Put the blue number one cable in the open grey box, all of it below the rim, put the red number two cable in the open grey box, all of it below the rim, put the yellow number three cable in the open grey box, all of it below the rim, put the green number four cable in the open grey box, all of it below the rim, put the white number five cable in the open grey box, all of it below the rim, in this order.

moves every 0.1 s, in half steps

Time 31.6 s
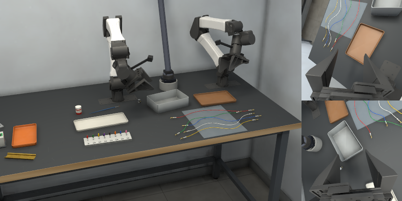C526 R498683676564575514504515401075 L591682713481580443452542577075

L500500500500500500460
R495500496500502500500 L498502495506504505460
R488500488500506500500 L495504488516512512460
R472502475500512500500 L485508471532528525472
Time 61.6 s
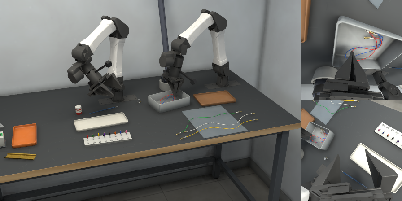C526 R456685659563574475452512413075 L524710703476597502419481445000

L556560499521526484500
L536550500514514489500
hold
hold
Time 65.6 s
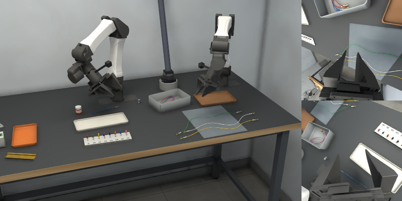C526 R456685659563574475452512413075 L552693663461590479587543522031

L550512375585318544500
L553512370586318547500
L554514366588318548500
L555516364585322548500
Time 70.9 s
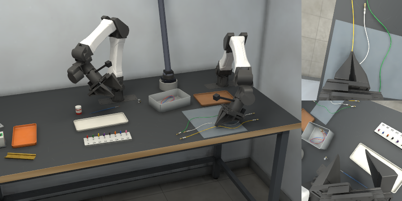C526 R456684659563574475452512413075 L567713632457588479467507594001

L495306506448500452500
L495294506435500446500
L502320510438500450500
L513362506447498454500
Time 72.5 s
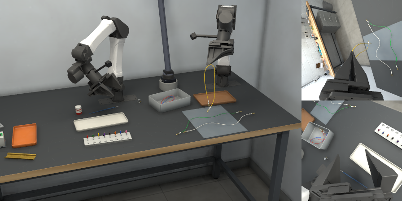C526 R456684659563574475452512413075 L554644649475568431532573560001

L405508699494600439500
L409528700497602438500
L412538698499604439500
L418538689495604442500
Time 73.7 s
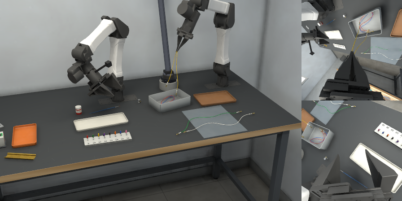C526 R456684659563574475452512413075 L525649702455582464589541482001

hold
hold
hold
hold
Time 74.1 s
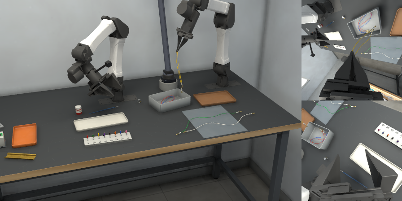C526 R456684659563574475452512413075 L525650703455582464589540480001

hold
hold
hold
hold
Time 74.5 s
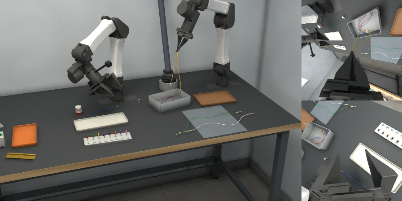C526 R456684659563574475452512413075 L525650703455582464589540479001

hold
hold
hold
hold
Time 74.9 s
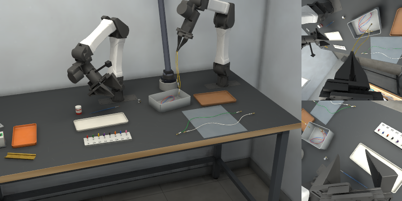C526 R456684659563574475452512413075 L525650703455582464589540479001

hold
hold
hold
hold
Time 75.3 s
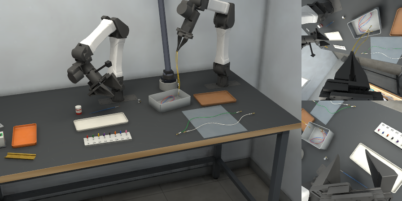C526 R456684659563574475452512413075 L525650703455582464589540479001

hold
hold
hold
hold
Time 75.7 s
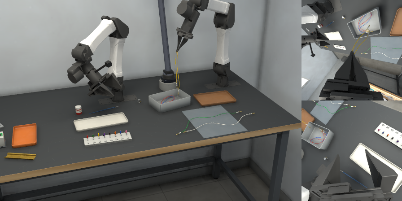C526 R456684659563574475452512413075 L525650703455582464589540479001

hold
L505498498494504499500
L521526470484506497500
L532560440473506496500
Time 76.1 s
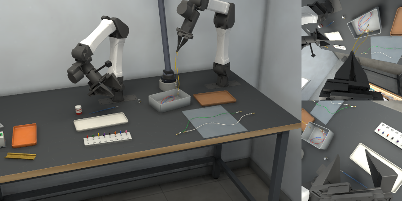C526 R456684659563574475452512413075 L526650703455582464589539478001

L509596418485490499500
L471612404503468508500
L411600394518450522500
L357582392529436532500
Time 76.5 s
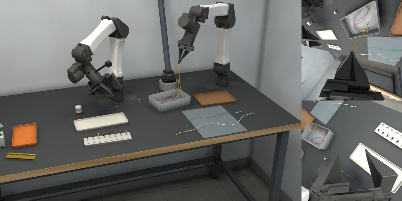C526 R456684659563574475452512413075 L525664694459583461591538486001

L331582386537428538500
L323574384536426540500
L316548375526428551500
L316530370514434558500
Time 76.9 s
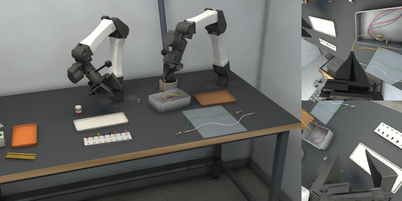C526 R456684659563574475452512413075 L505677680460584464585549519001

L333532378506450552500
L356542398499470538500
L405548444486514506500
L453550497471560473500
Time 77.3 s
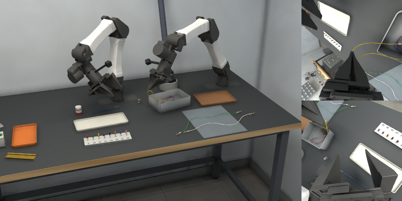C526 R456684659563574475452512413075 L489684667454579459575559530001

L499542542458602444500
L531530573448634424500
L547524585445654413500
L555526587444662410500
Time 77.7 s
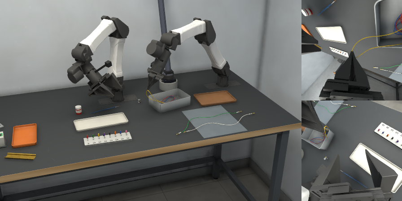C526 R456684659563574475452512413075 L488685674455581464589541481001

L552526581440664413500
L545524571437664420500
L534516563429662432500
L523500558423662444500
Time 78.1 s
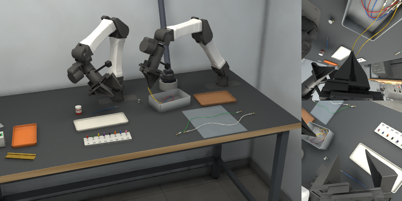C526 R456684659563574475452512413075 L492689685460587471563503423001

L527490562418662453500
L529474563416662463500
L541478553417666469500
L561506548423668467500
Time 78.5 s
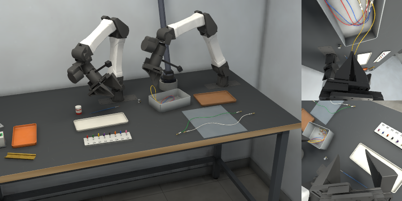C526 R456684659563574475452512413075 L499691697459588474500472404001

L598554546447676458500
L629598550475678446500
L641624549503662444500
L641630540522636451500
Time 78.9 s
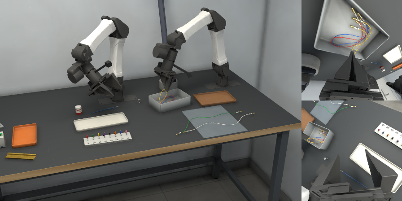C526 R456684659563574475452512413075 L515703703467594489435469430001

L625614521530594461500
L602590505529556472500
L564562500521532484500
L534542499
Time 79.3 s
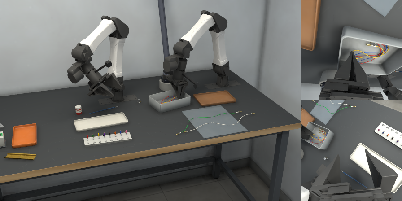C526 R456684659563574475452512413075 L528714702480598506416486447001

hold
hold
hold
hold
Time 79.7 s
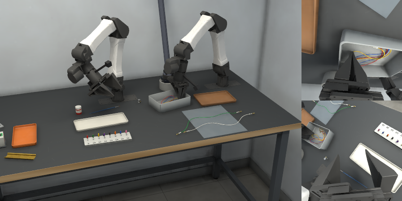C526 R456684659563574475452512413075 L529715702480598508414487450001

hold
hold
hold
hold
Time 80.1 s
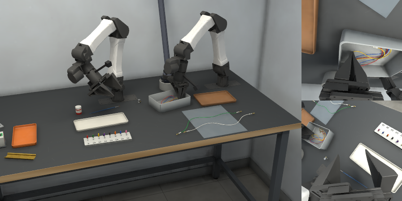C526 R456684659563574475452512413075 L529715702480598508414486450001

hold
hold
hold
hold
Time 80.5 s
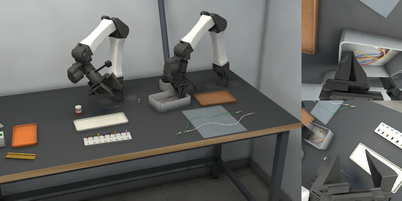C526 R456684659563574475452512413075 L529715702480598508414486450001

L512516508507500495517
L512512508507498495500
L512500508508482497500
L511484505510460503500
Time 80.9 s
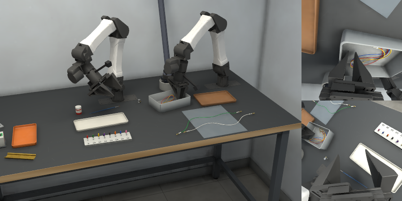C526 R456684659563574475452512413075 L529715702480598508415487450018

L509456504514422512500
L508428502522384519500
L505398498528352529500
L499374493531330537500
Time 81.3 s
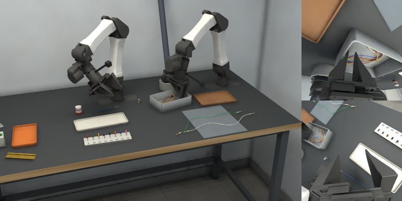C526 R456684659563574475452512413075 L531710702474596505441488420018

L497372488539320539500
L501388485548314539507
L505412480560314536500
L511434472568314533500
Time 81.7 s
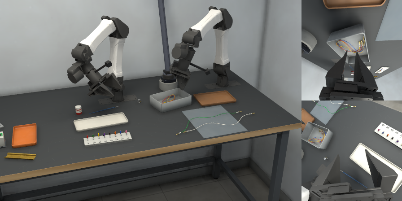C526 R456684659563574475452512413075 L532697698458591493511498401025

L516452463575316530500
L517462452577316529500
L517478442583318527500
L519496434586320524500
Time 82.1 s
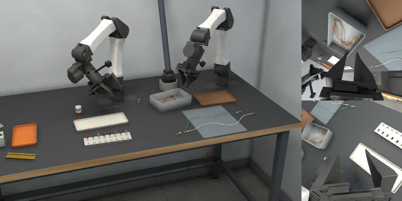C526 R456684659563574475452512413075 L536691691455588485573527438025

L522510428591322524500
L523516425592324525500
L523514420591324527500
L522510415591326529500
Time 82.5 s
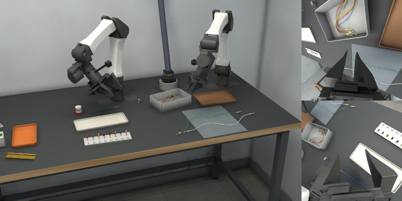C526 R456684659563574475452512413075 L541695681458590485589544513025

L522508410591326529500
L522510406591326529500
L522514406592326530500
L522522409592328530500
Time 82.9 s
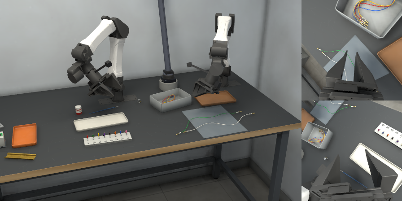C526 R456684659563574475452512413075 L546697670459590487551535579025

L522536415583346527500
L519552425571368524500
L515568443551402518500
L509578458533434514500
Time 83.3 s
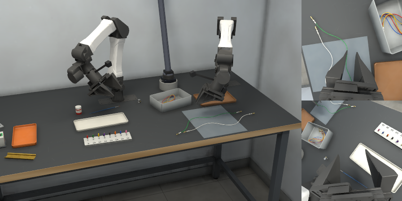C526 R456684659563574475452512413075 L549702661458590489498511599025

L505576476
L503566488
hold
hold
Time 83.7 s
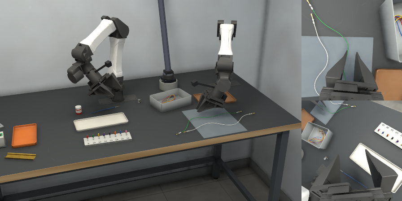C526 R456684659563574475452512413075 L549710660457590490487504599025

hold
hold
L495524493
L487534489
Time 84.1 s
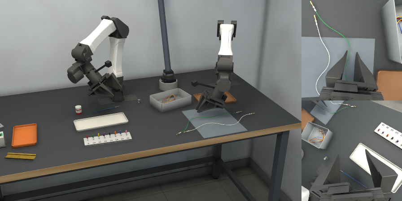C526 R456684659563574475452512413075 L549710659457589488486506599025

L486544488505496503500
L486552493
L489550495
L493548501
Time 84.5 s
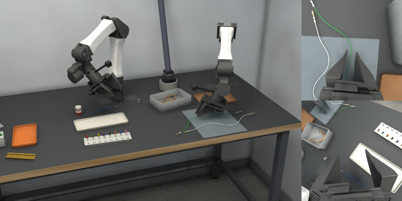C526 R456684659563574475452512413075 L548714657457589489485505599025

L494548508
L496550513
L496544513
hold
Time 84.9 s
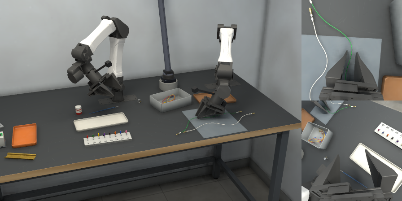C526 R456684659563574475452512413075 L548717658455589488484505599025

L495536511503500499497
hold
L496534509504500497500
L496534509502500496497
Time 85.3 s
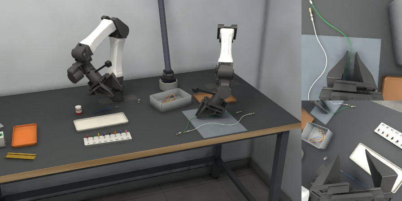C526 R456684659563574475452512413075 L548717658454588489484504599019

hold
L496534507502500496497
hold
L496534507503500495497
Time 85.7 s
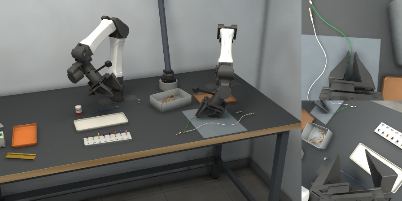C526 R456684659563574475452512413075 L548717658453588489484504599014

hold
L496534507503500495497
hold
L496534507503500495497
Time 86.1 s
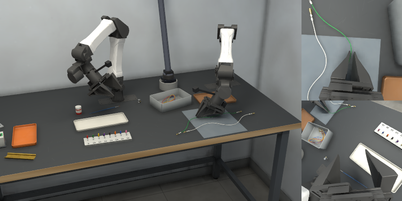C526 R456684659563574475452512413075 L548717658453588489484504599006

hold
L497534505503500495497
hold
L496534507
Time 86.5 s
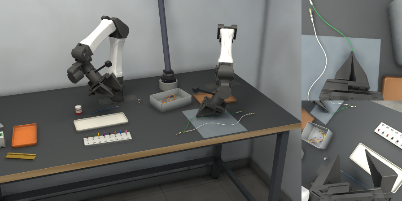C526 R456684659563574475452512413075 L548717658453588488484505599000

hold
hold
hold
hold
hold
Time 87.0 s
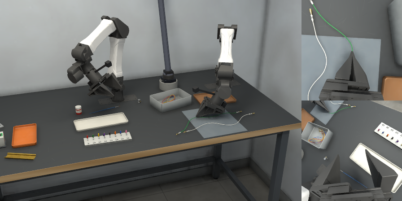C526 R456684659563574475452512413075 L548717658453588488484505599000

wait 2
L497518505
L500498504
L503462499
L504420495500500491500
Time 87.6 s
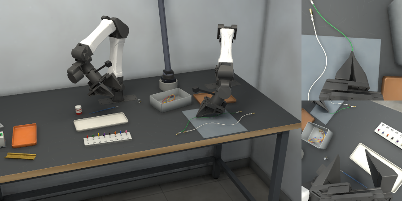C526 R456684659563574475452512413075 L548716658454588489484504599000

L503374495485504481500
L499330493464506473500
L495302497447508467500
L490294502437510465500
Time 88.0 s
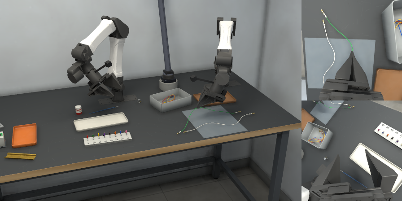C526 R456684659563574475452512413075 L548699657461590480486516598000

L492312503439508466500
L499344502445508466500
L509376504455510469500
L513394506460514472500
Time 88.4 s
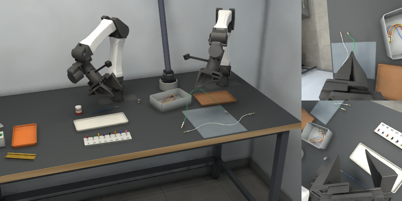C526 R456684659563574475452512413075 L545677657470586459493541591000

L514396507464522473500
L511390510465528476500
L509378513460536476500
L505366522457544474500
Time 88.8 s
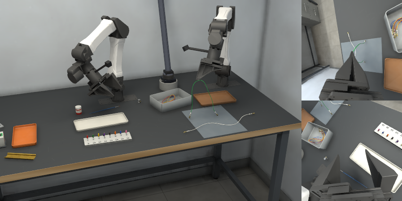C526 R456684659563574475452512413075 L547666656473582450505553584000

L494356548450562465500
L481352580446582456500
L461372621447602445500
L444404660452618439500
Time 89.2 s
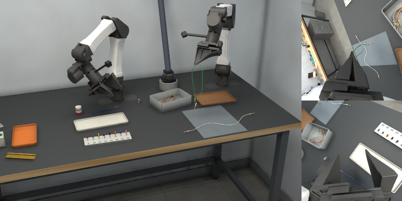C526 R456684659563574475452512413075 L543648663468574441536567565000

L437446683461624434500
L438484690470624434500
L449508678475616437500
L458518658477608442500
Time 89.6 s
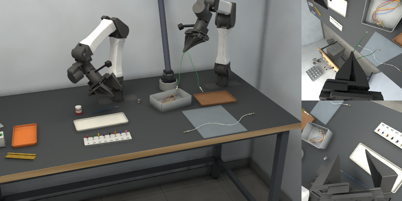C526 R456684659563574475452512413075 L531644686457575450576560525000

L469514636479594452500
L478506614479582461500
L488498588481566471500
L495494564484550479500
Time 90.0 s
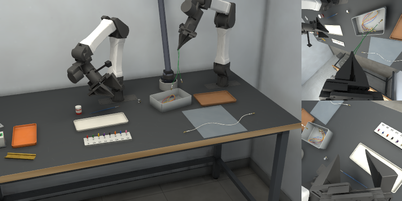C526 R456684659563574475452512413075 L526646701454580462588547491000

L502494541487534485500
L506494525
hold
hold
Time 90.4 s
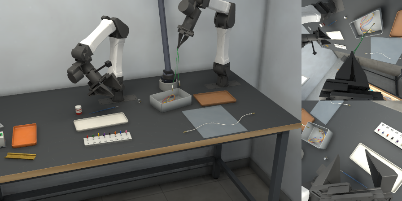C526 R456684659563574475452512413075 L526647704454581464589542481000

hold
hold
hold
hold
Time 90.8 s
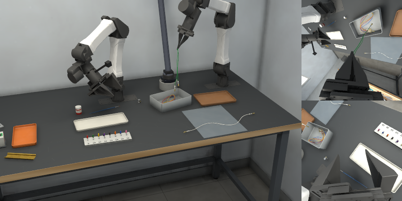C526 R456684659563574475452512413075 L526647704454581464589542480000

hold
hold
hold
hold
